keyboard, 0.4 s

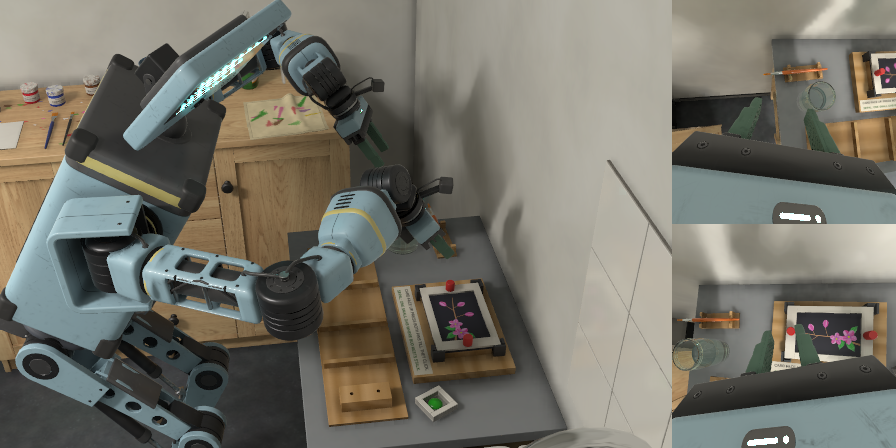R 170 1008 1316, 53 82 21, 35 1 -94, 30. L 62 977 1613, 55 83 -11, -19 -1 -98, 60. Base. Camera 1160, -2 58 81, 100 4 0

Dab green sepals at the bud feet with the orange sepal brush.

B 5 6 0.6
